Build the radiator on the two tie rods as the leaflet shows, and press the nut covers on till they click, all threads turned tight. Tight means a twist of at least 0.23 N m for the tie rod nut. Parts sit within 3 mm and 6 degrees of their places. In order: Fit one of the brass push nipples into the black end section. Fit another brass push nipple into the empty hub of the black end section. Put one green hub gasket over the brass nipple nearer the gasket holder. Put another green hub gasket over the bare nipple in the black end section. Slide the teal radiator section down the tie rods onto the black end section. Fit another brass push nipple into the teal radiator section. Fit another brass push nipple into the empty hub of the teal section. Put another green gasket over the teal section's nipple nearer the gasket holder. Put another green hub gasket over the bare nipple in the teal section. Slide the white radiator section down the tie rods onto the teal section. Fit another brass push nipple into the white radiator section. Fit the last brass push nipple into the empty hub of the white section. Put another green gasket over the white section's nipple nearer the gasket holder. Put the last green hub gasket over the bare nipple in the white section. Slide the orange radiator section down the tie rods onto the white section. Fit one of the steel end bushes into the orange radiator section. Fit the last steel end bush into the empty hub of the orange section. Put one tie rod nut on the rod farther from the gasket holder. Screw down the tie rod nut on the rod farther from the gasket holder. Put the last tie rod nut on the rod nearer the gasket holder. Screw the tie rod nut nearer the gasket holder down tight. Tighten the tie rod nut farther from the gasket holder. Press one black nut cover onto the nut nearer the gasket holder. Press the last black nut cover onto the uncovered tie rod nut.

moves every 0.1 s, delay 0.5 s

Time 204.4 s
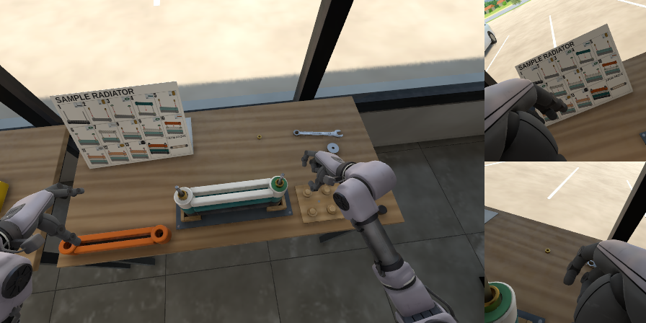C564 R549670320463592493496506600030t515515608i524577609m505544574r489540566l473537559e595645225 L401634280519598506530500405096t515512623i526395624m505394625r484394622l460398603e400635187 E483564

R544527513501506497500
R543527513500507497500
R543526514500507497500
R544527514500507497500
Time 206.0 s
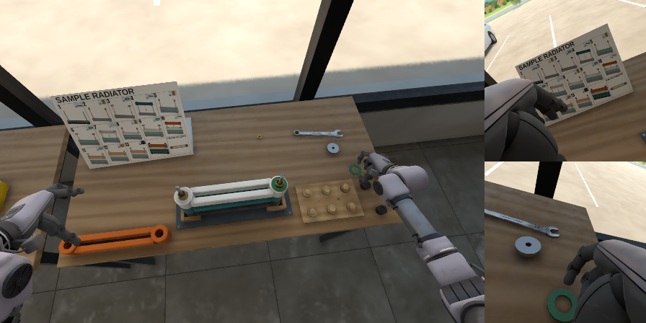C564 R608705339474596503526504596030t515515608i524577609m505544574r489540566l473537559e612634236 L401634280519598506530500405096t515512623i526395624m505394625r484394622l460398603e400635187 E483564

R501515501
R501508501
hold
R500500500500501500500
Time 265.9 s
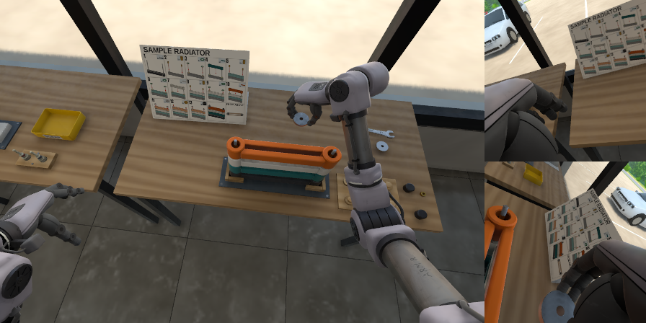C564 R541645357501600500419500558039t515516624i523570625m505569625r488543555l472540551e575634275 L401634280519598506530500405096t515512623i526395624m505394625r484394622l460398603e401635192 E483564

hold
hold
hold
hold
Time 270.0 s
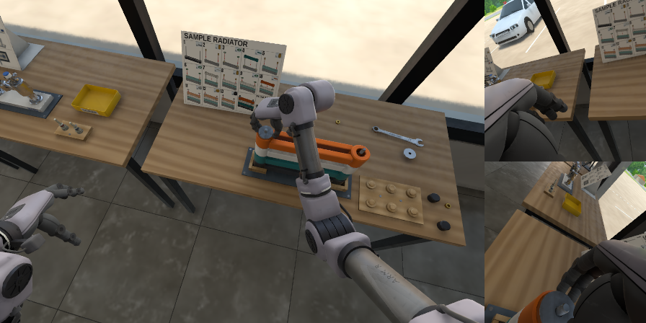C564 R515656352501600500412501547042t515513624i523571625m505569625r488543555l472540551e547638270 L401634280519598506530500405096t515512623i526395624m505394625r484394622l460398603e400635187 E483564

Rt500501500r500499505l500499505
Rt501503500r500499505l500499504
Rr500499505l500499504
hold
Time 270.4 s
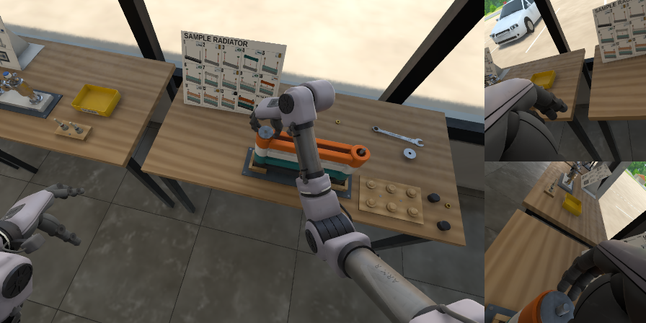C564 R515656352501600500412501547049t515511624i523575625m505574625r488543556l472540551e547637270 L401634280519598506530500405096t515512623i526395624m505394625r484394622l460398603e400635187 E483564

Rt500501500
Rl500500501
R500499500r500499501
R500496500
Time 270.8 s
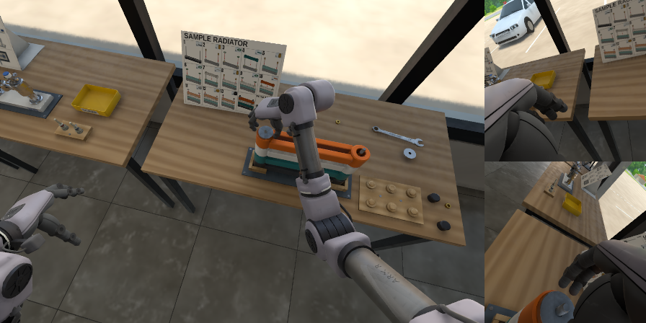C564 R515656352501600500412501547054t515512624i524581625m505581625r489541564l473538558e547637270 L401634280519598506530500405096t515512623i526395624m505394625r484394622l460398603e400635187 E483564

R500491500
R504483501500501500500t500497500i500504500m500503500
R511472503500503500500
R524473508500507500500
R540483514500513500500
R549501518500517500500
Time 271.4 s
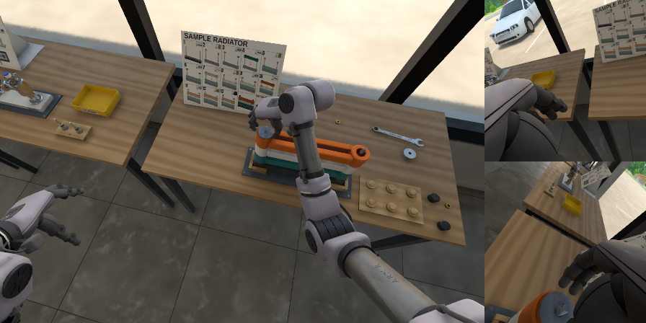C564 R515655352501600500412501548054t515512624i524581625m505581625r489540566l473538560e546637270 L401634280519598506530500405096t515512623i526395624m505394625r484394622l460398603e400635187 E483564

R550514520500518500500
R546526521500518500500
R540535521500517500500
R536541520500516500500
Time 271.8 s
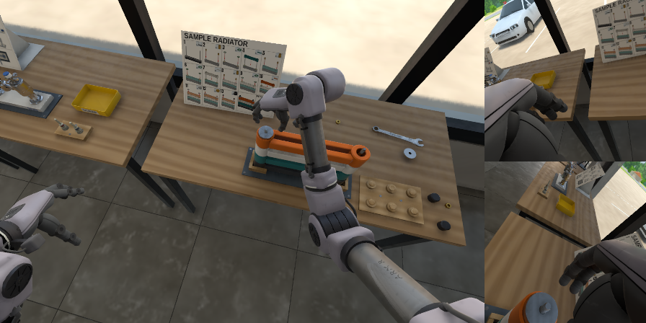C564 R521645355501600500416501554060t515510624i524584625m505584625r489540567l473538560e554635275 L401634280519598506530500405096t515512623i526395624m505394625r484394622l460398603e400635187 E483564

R534543520501516500500
R531539518501515500500
R526535516501513500500
R518524511501509499500
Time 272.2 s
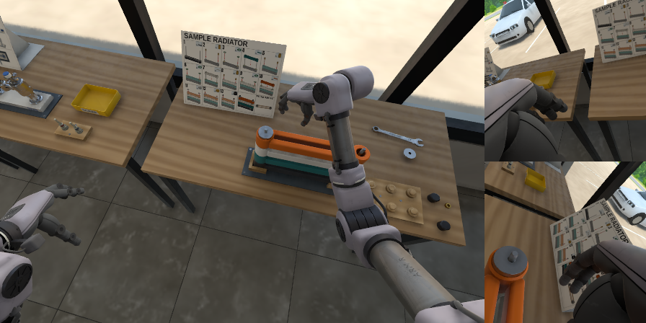C564 R541652363501600499432501573060t515510624i524584625m505584625r489540567l473538560e568635274 L401634280519598506530500405096t515512623i526395624m505394625r484394622l460398603e400635187 E483564

R508511505501504499500
hold
R499501500
hold
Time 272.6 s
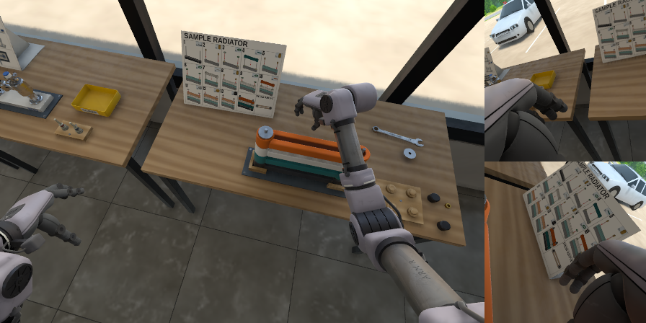C564 R553666370500600499448501585060t515510624i524584625m505584625r489540567l473538560e572635273 L401634280519598506530500405096t515512623i526395624m505394625r484394622l460398603e400635187 E483564

B503499496
B512495484
B524490466
B535484450
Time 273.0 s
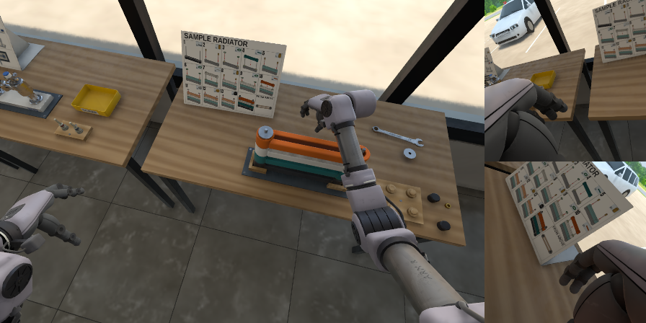C564 R558673373501600500455500589060t515510624i524584625m505584625r489540567l473538560e573635273 L401634280519598506530500405096t515512623i526395624m505394625r484394622l460398603e400635187 E483564

B543480438
B547478431
B547478431
B545479435
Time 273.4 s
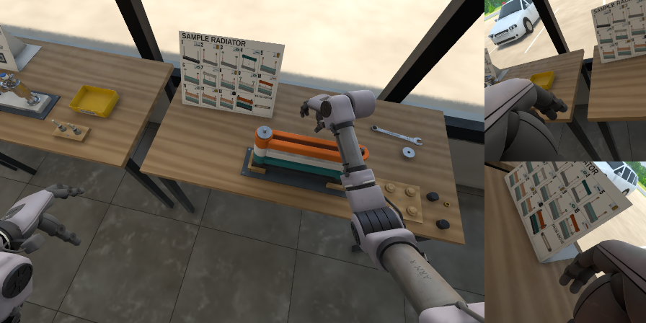C564 R558673373501600500455501589060t515510624i524584625m505584625r489540567l473538560e573635273 L401634279519598506530500405096t515512623i526395624m505394625r484394622l460398603e400635188 E483564

B537483446
B527488460
B514494478
hold
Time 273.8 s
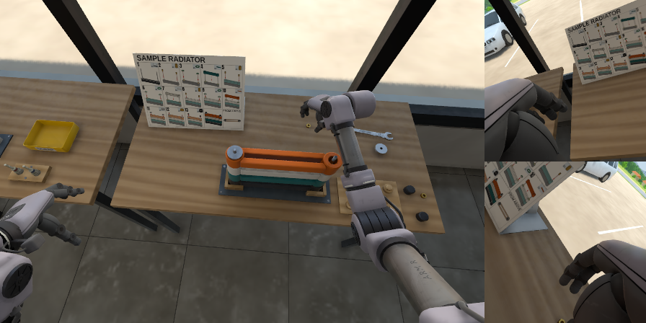C564 R558673373501600500455500589060t515510624i524584625m505584625r489540567l473538560e575635274 L401634280519598506530500405096t515512623i526395624m505394625r484394622l460398603e400635193 E483564

hold
hold
hold
hold
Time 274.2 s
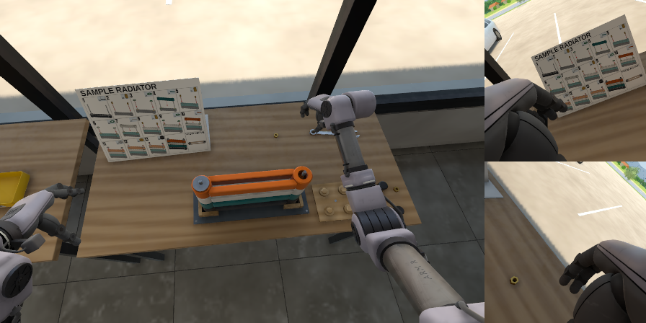C564 R558672374501600500455500589060t515510624i524585625m505584625r489540567l473538560e573635272 L401634280519598506530500405096t515512623i526395624m505394625r484394622l460398603e400636187 E483564

hold
hold
R513508497500505500500
R526518494500511500500
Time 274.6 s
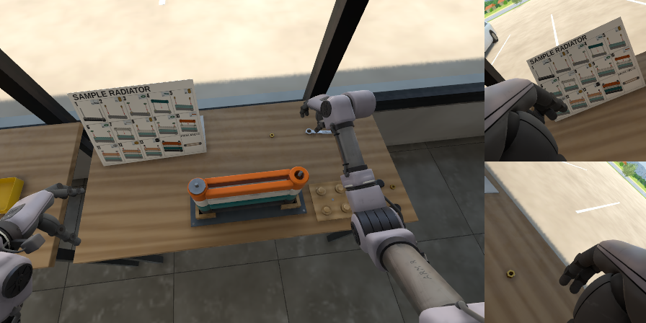C564 R558673373501600500455500589060t515510624i524584625m505584625r489540567l473538560e573635273 L401634280519598506530500405096t515512623i526395624m505394625r484394622l460398603e400635187 E483564

R538527490500516500500
R542529490500519500500
R545530490501520500500
R545530490501519500500
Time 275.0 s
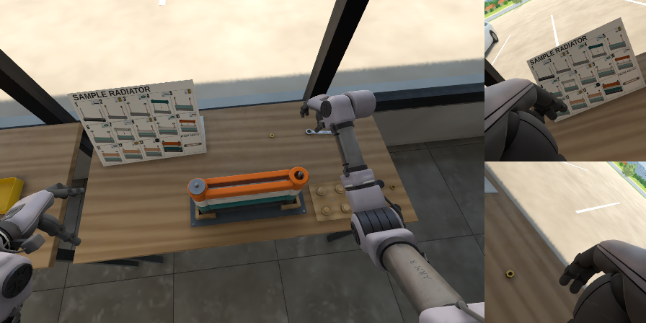C564 R558673373501600500455500589060t515510624i524585625m505584625r489540567l473538560e573635273 L401634280519598506530500405096t515512623i526395624m505394625r484394622l460398603e400635187 E483564

R544530490500519500500
R544530490500519500500
R538526491501517500500
R530520493501513500500
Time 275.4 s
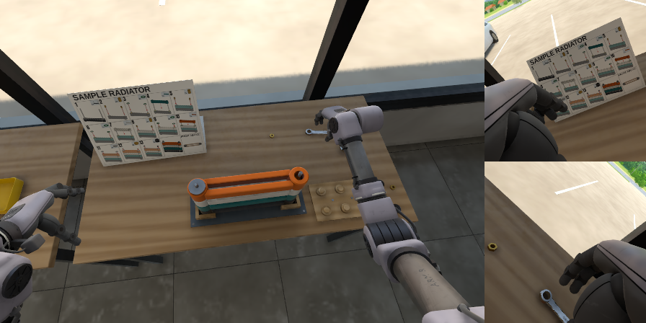C564 R576685369501600500481500598060t515510624i524585625m505584625r489540567l473538560e582638265 L401634280519598506530500405096t515512623i526395624m505394625r484394622l460398603e400635187 E483564

R517512496500508500500
R506504499
hold
hold
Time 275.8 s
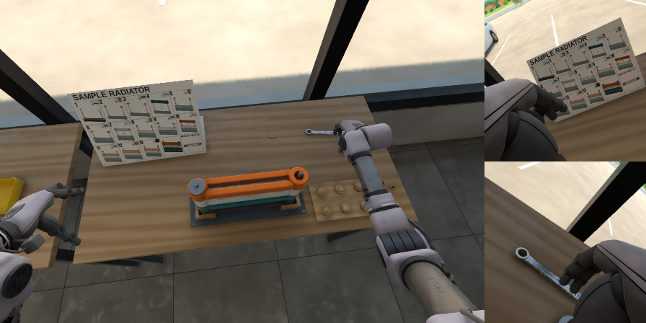C564 R592696366500600500504500600060t515510624i524585625m505584625r489540567l473538560e587639261 L401634280519598506530500405096t515512623i526395624m505394625r484394622l460398603e400635187 E483564

R506507506
R512514513
R515519516
R513521514
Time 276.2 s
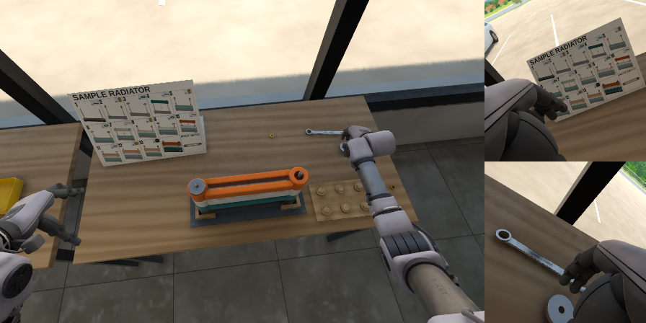C564 R598700364500600500514500599060t515510624i524585625m505584625r489540567l473538560e588639260 L401634280519598506530500405096t515512623i526395624m505394625r484394622l460398603e400635187 E483564

R508521508
R503517503
R501510501
R500504500
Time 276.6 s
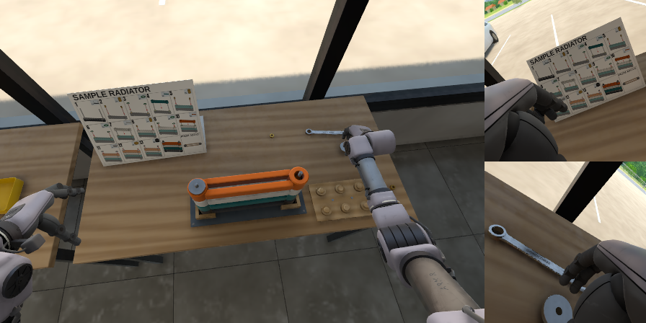C564 R601704367500600500514500599060t515510624i524585625m505584625r489540567l473538560e587637264 L401634280519598506530500405096t515512623i526395624m505394625r484394622l460398603e400635187 E483564

hold
Rt500502500i500498500m500498500
Rt500505500i499495500m500495500
Rt500505500m500495500
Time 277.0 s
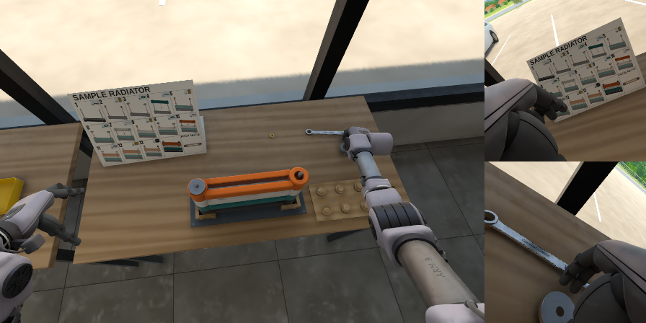C564 R604712370500600500514500599060t515510624i524585625m505584625r489540567l473538560e582632274 L401634280519598506530500405096t515512623i526395624m505394625r484394622l460398603e400635187 E483564

Rt500504500i500495500m500495500
Rt500504500i500495500m500495500
Rt500504500i500495500m500495500
Rt500504500i500495500m500495500
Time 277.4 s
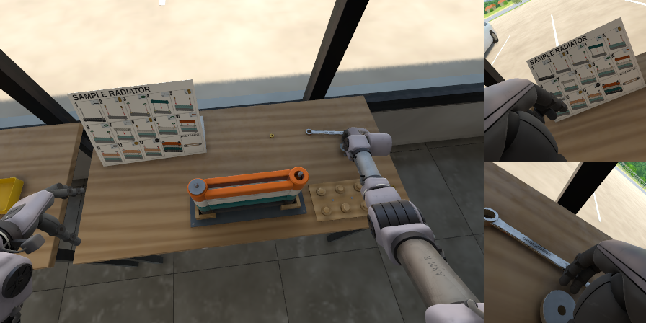C564 R604712370500600500514500599056t515511624i524582625m505582625r489540567l473538560e581631275 L401634280519598506530500405096t515512623i526395624m505394625r484394622l460398603e400635187 E483564

Rt500499500i500495500m500495500
Ri500499500m500498500
Rt500506499i500499500r500500499
Rt501514498i500498500m500497499r500500497l500500497
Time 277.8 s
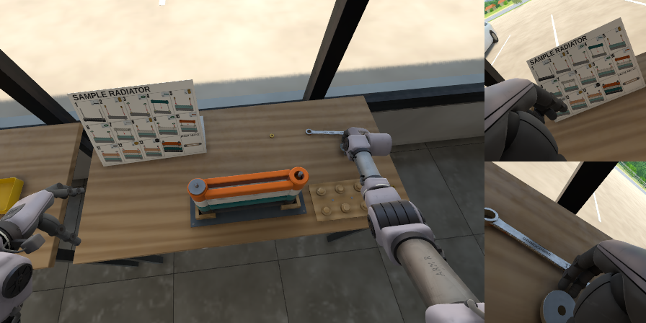C564 R604712370500600500514500599046t515516625i523577625m505576625r489540567l473538560e581631275 L401634280519598506530500405096t515512623i526395624m505394625r484394622l460398603e400635187 E483564

Rt501517497i500494499m500495498
R501499500t501514498m500494498r500500497
R500493500t501514497i499491498m500491497r500500497l500500498
R500484500t501514498r500500497l500500498
R498472498500498500500m500491498r500500497l500500498
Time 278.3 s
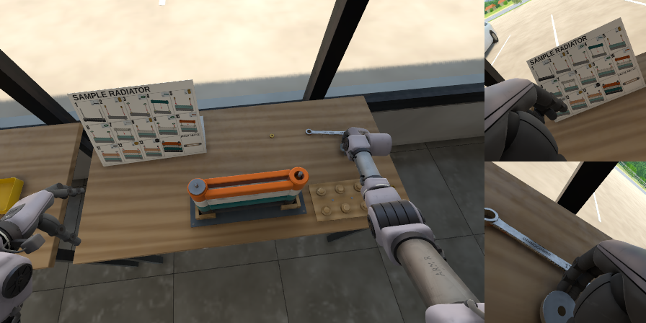C564 R604712370500600500514500599041t515517624i523573625m505573626r489540566l473538559e581631275 L401634280519598506530500405096t515512623i526395624m505394625r484394622l460398603e400635187 E483564

R495464495500496500500m500492498r500500497l500500498
R486462488500491500500
R478465481500485500500r500501498l500501498
R472469477500482500500
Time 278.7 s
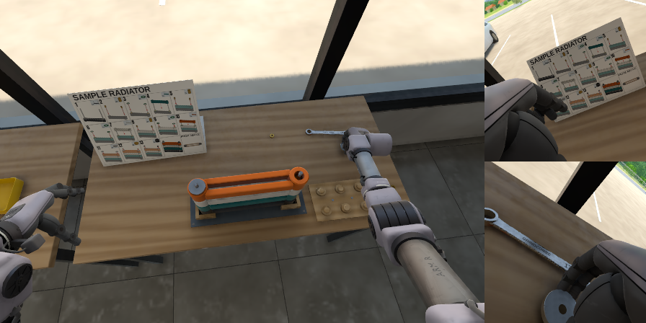C564 R604711370500600500514500599039t515519624i523573625m505573625r489540562l473538556e581632274 L401634280519598506530500405096t515512623i526395624m505394625r484394622l460398603e400635187 E483564

R472472476500481500500
R472473477499481501500r500501499l500501499
R472472476499481501500
R472473477499481501500
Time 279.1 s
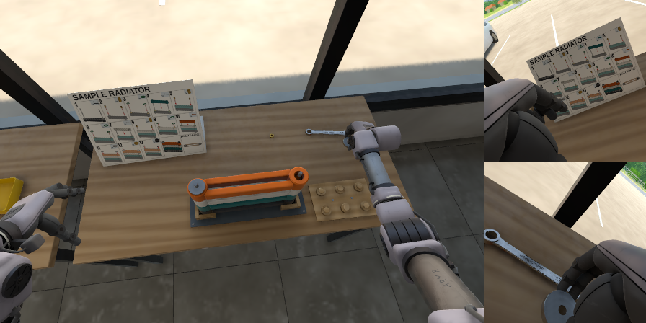C564 R600696367500600500505500600039t515519624i523572625m505572625r489540558l473538553e592637261 L401634280519598506530500405096t515512623i526395624m505394625r484394622l460398603e400635187 E483564

R471473476499481501500r500501499l500501499
R472473477499481501500
R471472476500480501500
R472472477500481500500
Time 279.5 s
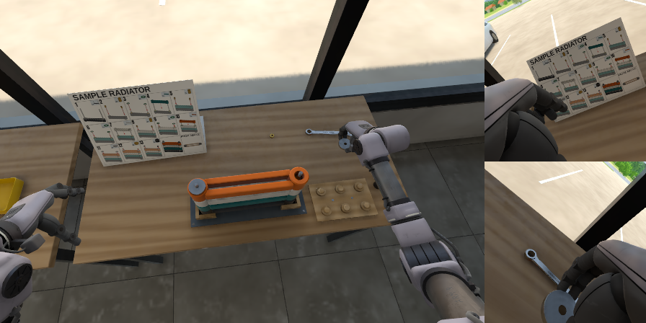C564 R590686358501600501482500598039t515519624i523572625m505572625r488541557l473539552e598637253 L401634280519598506530500405096t515512623i526395624m505394625r484394622l460398603e400635187 E483564

R472473477499481500500
R472473478499481501500
R472473477499481501500
R473473477500481501500
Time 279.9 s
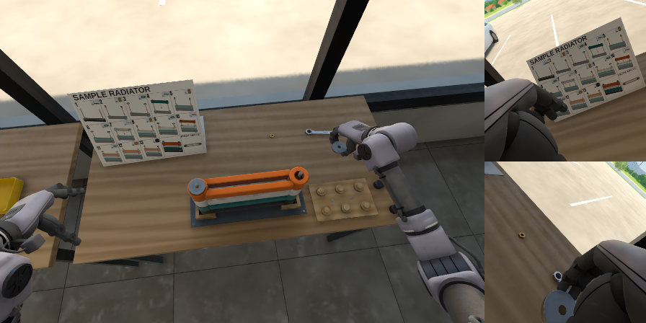C564 R579675348501600500457500590039t515519624i523572625m505572625r488542556l472540551e605635248 L401634280519598506530500405096t515512623i526395624m505394625r484394622l460398603e400635187 E483564

R472472477500481501500
R472472478499482501500
R473473478499482500500
R476476481500484500500
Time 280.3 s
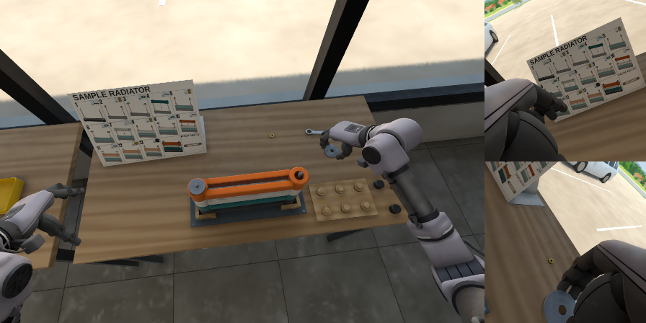C564 R567664338501600500434500575039t515519624i523572625m505572625r488542556l472540551e610632246 L401634280519598506530500405096t515512623i526395624m505394625r484394622l460398603e400635187 E483564

R481482486500487501500
R489489492499492501500
hold
hold
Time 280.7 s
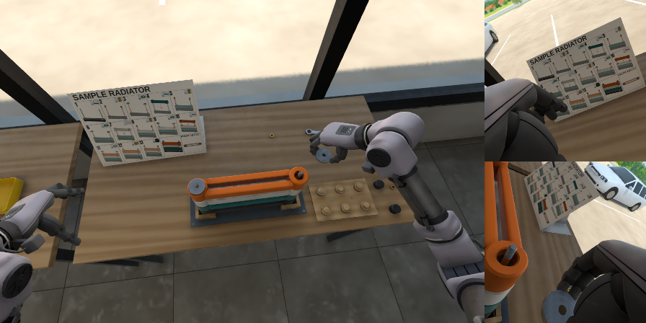C564 R556652329500600501417500555039t515519624i523572625m505572625r488542556l472540551e611630248 L401634280519598506530500405096t515512623i526395624m505394625r484394622l460398603e400635187 E483564

R500500500
R498500499
R489500493
R480500486
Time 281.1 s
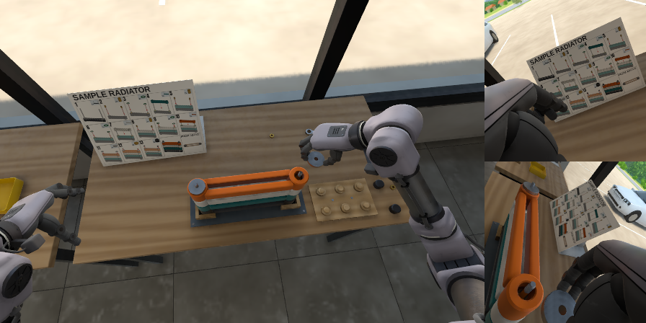C564 R548645322500600501408500539039t515519624i523572625m505572625r488542556l472540551e608631252 L401634280519598506530500405096t515512623i526395624m505394625r484394622l460398603e400635187 E483564

R477503483499500500500
R480505485
R488508492
R495509497
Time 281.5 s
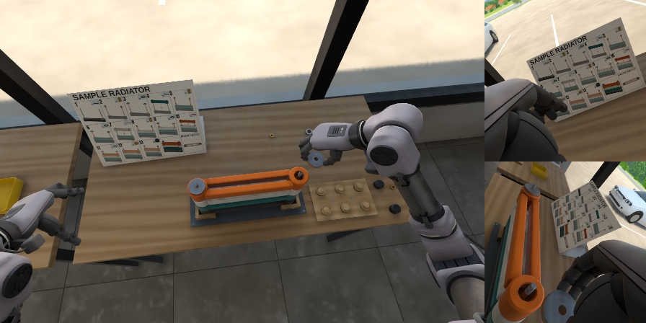C564 R547645322500600500408500538039t515519624i523572625m505572625r488542556l472540551e608631252 L401634280519598506530500405096t515512623i526395624m505394625r484394622l460398603e400635187 E483564

R500510500
R501509500
R500509500
R500508500
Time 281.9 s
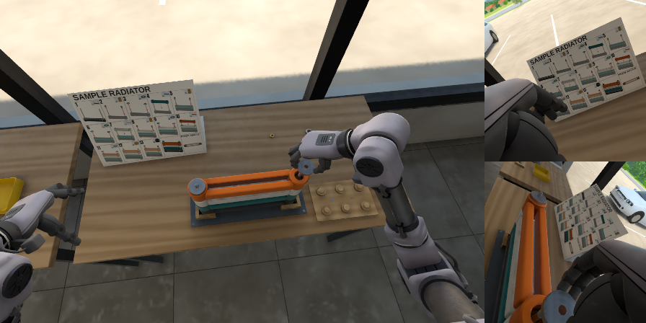C564 R539646315500600499408500538039t515519624i523572625m505572625r488542556l472540551e592642248 L401634280519598506530500405096t515512623i526395624m505394625r484394622l460398603e400635187 E483564

R500509500
R500509500
R500509500
R500508501
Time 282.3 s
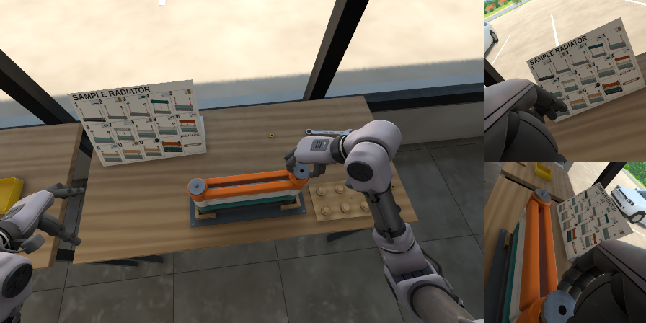C564 R538650315500600499408501538039t515519624i523572625m505572625r488542556l472540551e590644246 L401634280519598506530500405096t515512623i526395624m505394625r484394622l460398603e400635187 E483564

R500505500
hold
hold
R500501500t500512498i500495499m500495499
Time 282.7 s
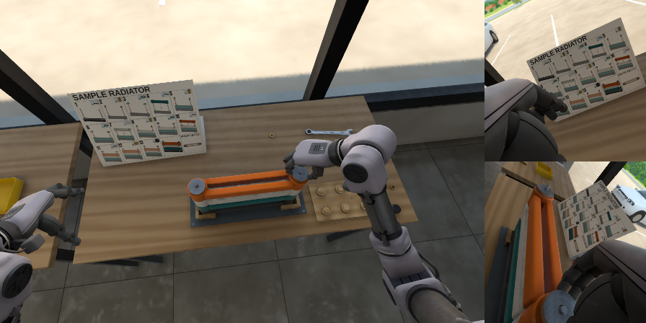C564 R538654315500600499408500538039t515519624i523572625m505572625r488542556l472540551e589645244 L401634280519598506530500405096t515512623i526395624m505394625r484394622l460398603e400635187 E483564

Rt500504500i500498500m500498500
Rt500499500i500501500m500501500
hold
Ri500501500
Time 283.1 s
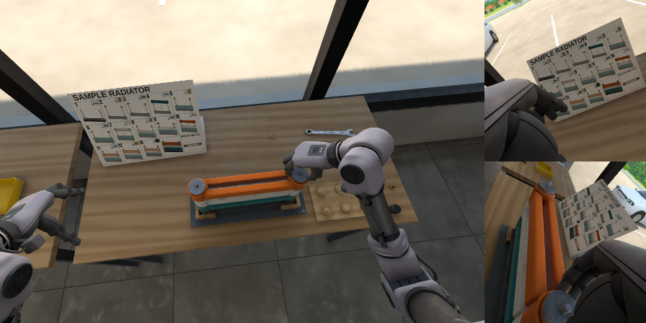C564 R538656315500600499408500538039t515518625i523572625m505572625r488542556l472540551e588645243 L401634280519598506530500405096t515512623i526395624m505394625r484394622l460398603e400635187 E483564

R500500500t500500499i500501500m500502501
Rt500498500i500503500m500504501
Rt500494500i501507500m500510501r500499503l500499502
Rt500495500m500509500r500499505l501498505
Rt500498500m500505500r500499505l501497506
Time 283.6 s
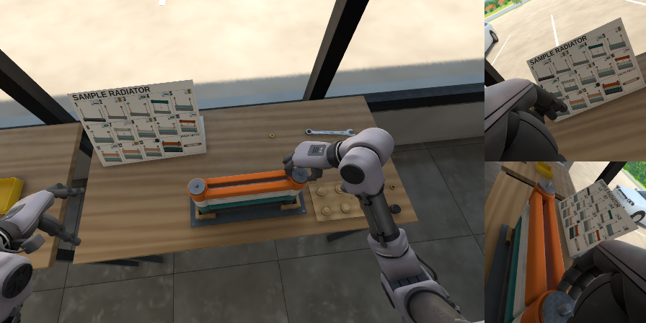C564 R538656315500600499408500538042t515516625i523573625m505572625r488542556l472540551e588645243 L401634280519598506530500405096t515512623i526395624m505394625r484394622l460398603e400635187 E483564

Rt500501500i500502500m500501500r500499506l500499505
Rm500499500r500499505l500500504
hold
R500499500r500500502
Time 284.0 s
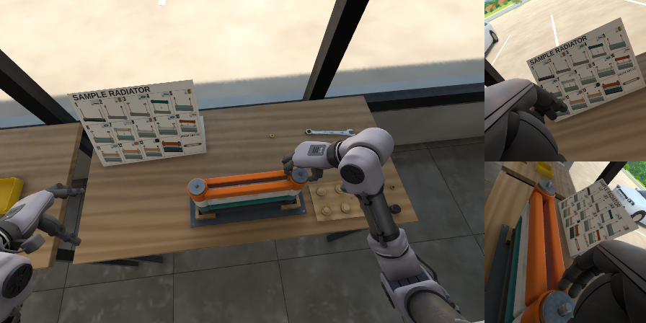C564 R538656315500600499408500538052t515512625i523578625m505579625r488542558l472540552e588645243 L401634280519598506530500405096t515512623i526395624m505394625r484394622l460398603e400635187 E483564

R500498500
R500492500
R500485500
R500478500
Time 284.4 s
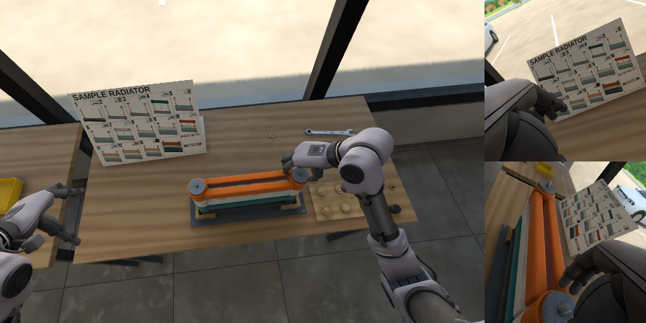C564 R538656315500600499408500538054t515512624i524581625m505582625r489540565l473538559e588645243 L401634280519598506530500405096t515512623i526395624m505394625r484394622l460398603e400635187 E483564

R500475500
R500483500
R500493500
hold
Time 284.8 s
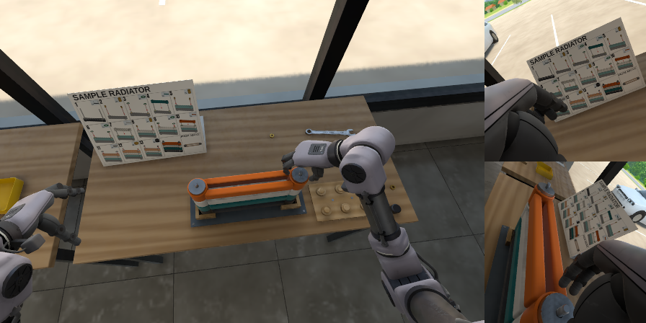C564 R538654315500600499408500538054t515512624i524581625m505581625r489540566l473538559e589645243 L401634280519598506530500405096t515512623i526395624m505394625r484394622l460398603e400635187 E483564

hold
hold
Rt500497500i500504501m500495498
Rt500490501i501511502m500482489
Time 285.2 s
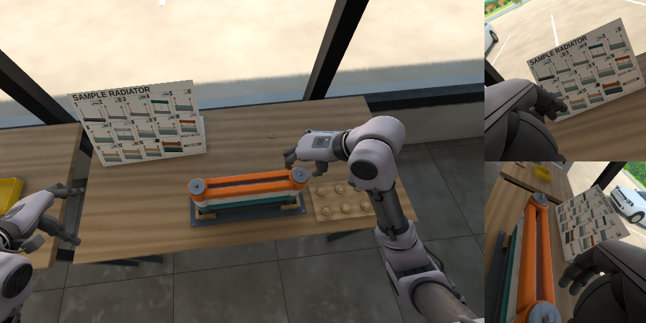C564 R538646315500600499408500538054t515512624i524581625m505581625r489540566l473538559e591642248 L401634280519598506530500405096t515512623i526395624m505394625r484394622l460398603e400635187 E483564

Rt500482500i502518500m500469472
Rt500480498i502518498m500470459
Rt500486498m500485466
Rm500495480
Rm500499492
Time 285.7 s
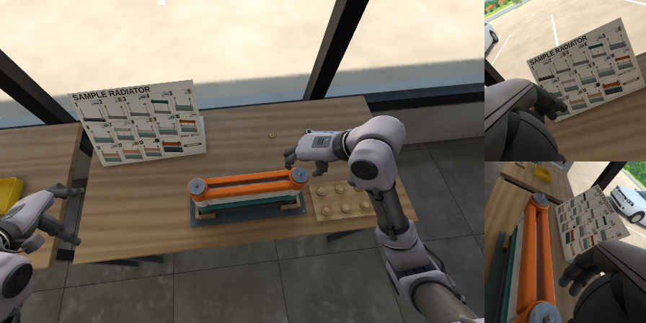C564 R538646315500600499408500538055t515510625i524584626m505577624r489540566l473538559e591642248 L401634280519598506530500405096t515512623i526395624m505394625r484394622l460398603e400635187 E483564

hold
R501500500t500505501i499497501
R510504505500503500500t500509501i499492501m500500499
R522510511500508500500t500511501i499490501
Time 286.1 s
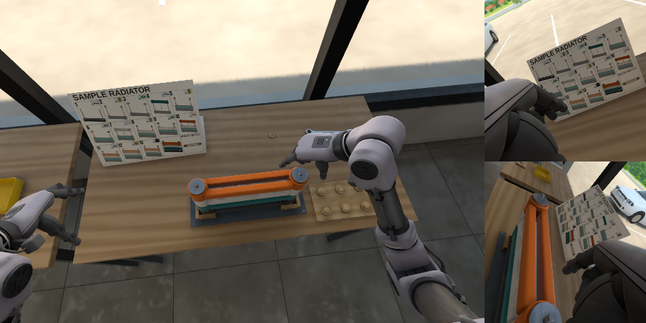C564 R538646315500600499408500538071t515489623i526604625m505545580r489540566l473538559e591642248 L401634280519598506530500405096t515512623i526395624m505394625r484394622l460398603e400635187 E483564

R535516517500512500500t500511500i499489500
R542518521500513500500t500510495i499490496
R546520523501515500500t500511490i499490491
R546521523501515500500t500510487i499491488
